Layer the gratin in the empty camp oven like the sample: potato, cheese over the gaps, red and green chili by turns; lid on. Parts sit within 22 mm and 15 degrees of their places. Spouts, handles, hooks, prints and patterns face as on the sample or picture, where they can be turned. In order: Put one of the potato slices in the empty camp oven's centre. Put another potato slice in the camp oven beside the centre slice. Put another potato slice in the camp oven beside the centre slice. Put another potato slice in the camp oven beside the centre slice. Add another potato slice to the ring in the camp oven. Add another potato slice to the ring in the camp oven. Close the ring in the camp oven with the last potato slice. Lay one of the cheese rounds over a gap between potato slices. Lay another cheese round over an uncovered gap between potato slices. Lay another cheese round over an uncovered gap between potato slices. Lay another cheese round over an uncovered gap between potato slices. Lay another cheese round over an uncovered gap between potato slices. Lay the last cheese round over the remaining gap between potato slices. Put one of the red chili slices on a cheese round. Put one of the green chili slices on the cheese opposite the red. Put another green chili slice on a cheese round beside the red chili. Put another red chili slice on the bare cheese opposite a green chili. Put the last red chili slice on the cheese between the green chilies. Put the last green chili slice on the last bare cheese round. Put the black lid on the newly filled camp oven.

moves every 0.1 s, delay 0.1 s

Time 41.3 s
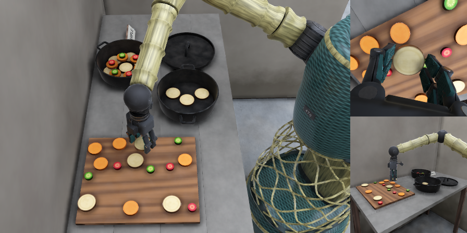C551 R477768445499600500581501442061e513676558

R534490540500485499500e516500547
R534491541501485499500e517503547
R533494541501485499500e518505546
R533496540501485499500e519508546
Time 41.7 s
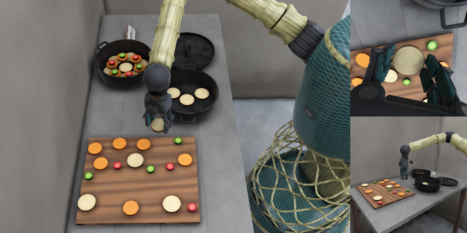C551 R491765463499600499592500461061e521676579

R532498539501485499500e519511543
R530500536501486499500e519512541
R527500532501488499500e517513536
R523501528501490499500
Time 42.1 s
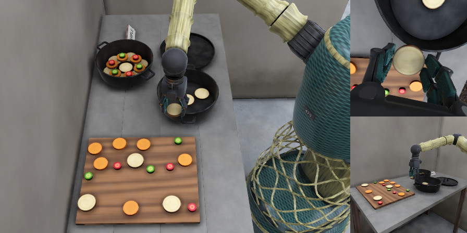C551 R504764479499600499598501482061e529682597

R520501525500491499500
R517503521500493500500
R513505516501494500500
R509507510501496499500
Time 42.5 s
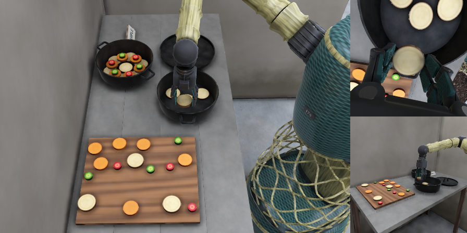C551 R512765490499600499600501494061e535687608

R506508506501497499500
hold
R501501500
hold
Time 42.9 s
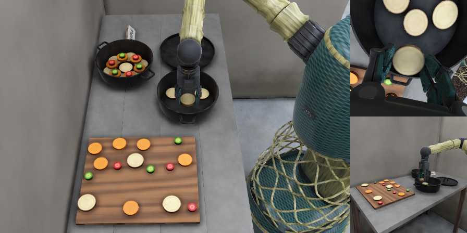C551 R514768492500600500600500498061e535688609

hold
hold
R500509500
R500519500
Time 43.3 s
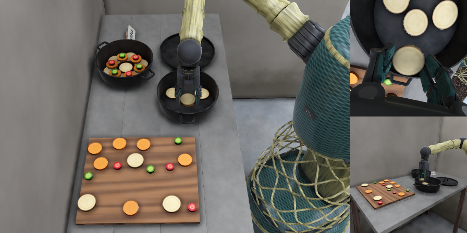C551 R514768492500600500600500498061e535688609

R500530500e493513498
R500535500
R501531500
R501523500
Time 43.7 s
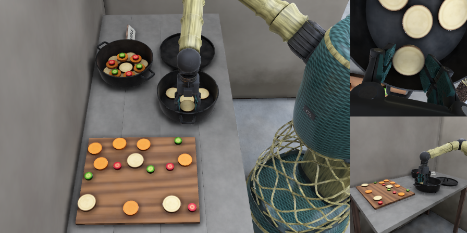C551 R514783492501600500600499498061e531693607

R501515499
R501511500
R500505500
hold
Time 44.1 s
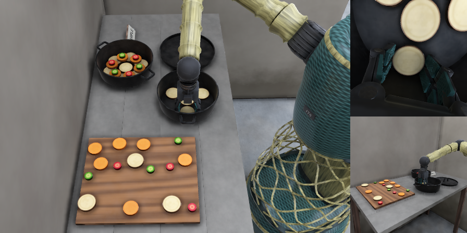C551 R514788492500600500600500498061e530694606

hold
R501499499500500500507
hold
hold
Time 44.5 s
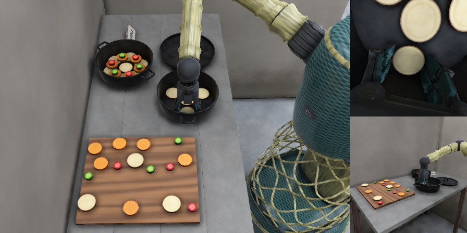C551 R514788492500600500600500498068e530694606

hold
R500498500
R500489500
R500477499
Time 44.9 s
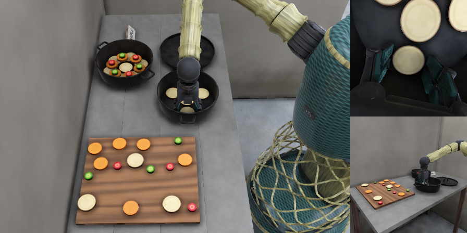C551 R514785493500600500600500498068e531693606

R500462498e508491506
R499454494500501500500e507487502
R497459480500506500500e496479484
R494469463500510500500
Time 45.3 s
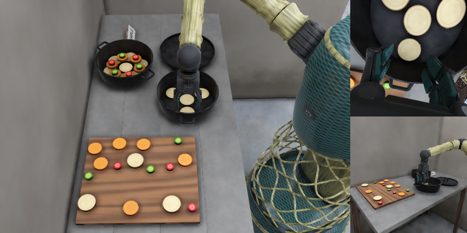C551 R513767487500600499600500492068e532687605

R492484452501512500500
R492494447500513500500
R492499446500514500500e476480444
R492500447500514500500e479485445
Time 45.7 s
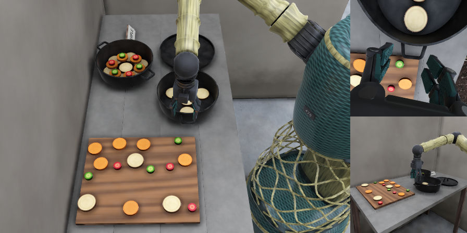C551 R510764467500600500597500475068e523675582

R492503447499513500500e482487445
R492505446499514501500e483490444
R492508447499514501500e485494444
R491511446499514500500e487497444
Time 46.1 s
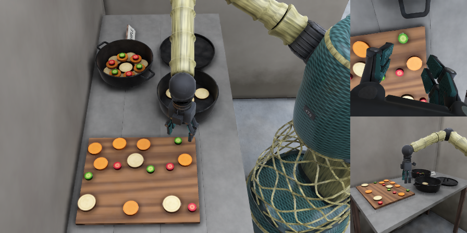C551 R507766444500600500589500455068e516670557

R491513448499514500500e489499445
R492514449499513501500e491501446
R492514450500513501500e492505447
R492515450500513501500e493509449
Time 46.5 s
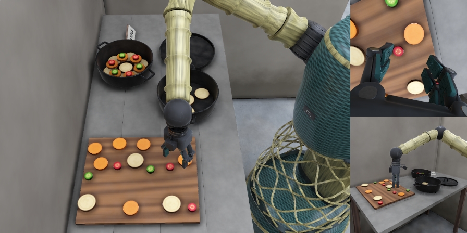C551 R504773418500600501577500436068e512671533

R492514454499512501500
R494513459499511501500
R494510465499510501500
R495510470499509500500e499509471
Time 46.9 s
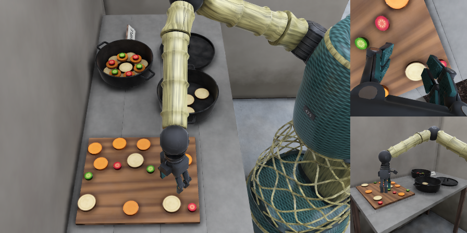C551 R501778401500600501566500425068e511673513

R495508475499507500500e499509477
R495507479499505501500e500507480
R497505483
R499503488500501500500
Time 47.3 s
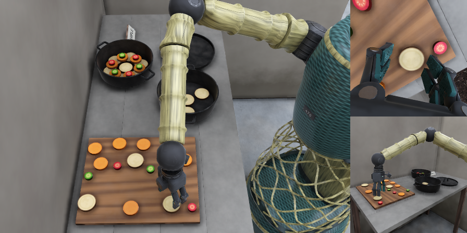C551 R500781393500600500561500421068e511677504

R499501494
hold
R500500500
hold
R500501500500500500512
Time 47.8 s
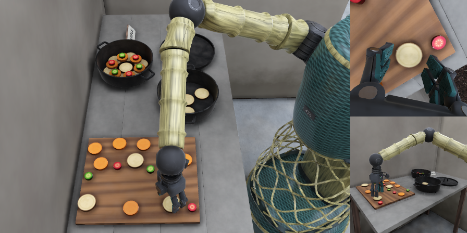C551 R500781392500600500561500421068e511677502

R501506500
R501512500
R500515499
R500514500e497508498
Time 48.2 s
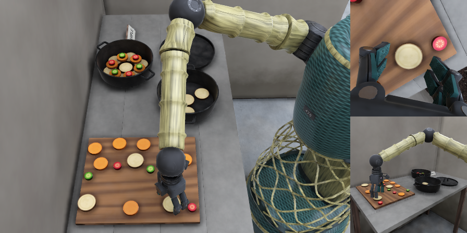C551 R500785391500600500561500421080e511679501

R500511500e497507499
R500508500e498505500
hold
R501502500
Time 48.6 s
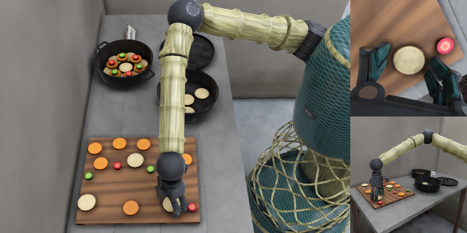C551 R500789392500600500561500421080e510681501

hold
hold
R500499499500500501481
hold
R501499500500500500500
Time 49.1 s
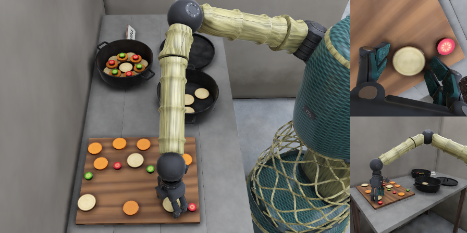C551 R500789391499600500561501421062e510681500

hold
R500499500
R500489500
R500478501
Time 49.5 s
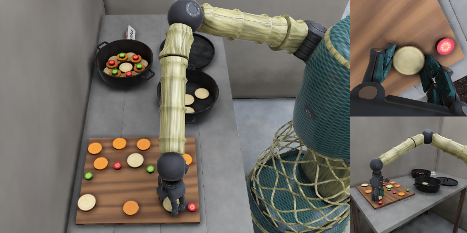C551 R500787392500600500561500421061e510680501

R501473505e503487511
R501475508e502489514
R500486506
R500494502
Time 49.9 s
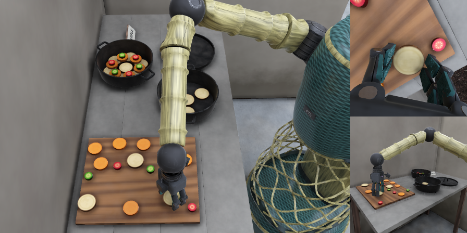C551 R500778394500600500561500421061e511675505

hold
hold
R500497510
R500495522500501500500
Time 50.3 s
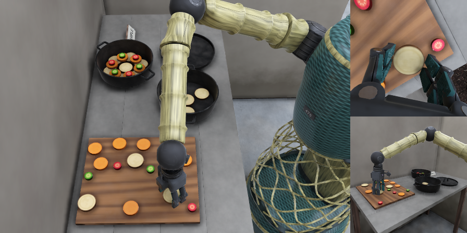C551 R500778394500600500561500421061e511674507

R501491537e500490536
R500489547500502500500e501489547
R500487552500503500500e503489551
R501487552e505490552
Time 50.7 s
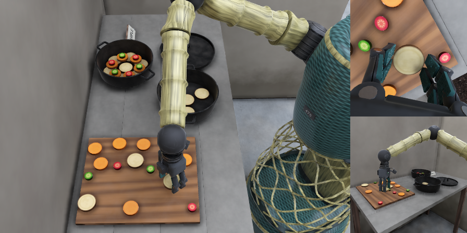C551 R500773414499600500558500419061e512670525

R501487552500502499500e507491553
R500488553500502499500e509493553
R500488553501502500500e511495553
R500489553501502500500e512498552
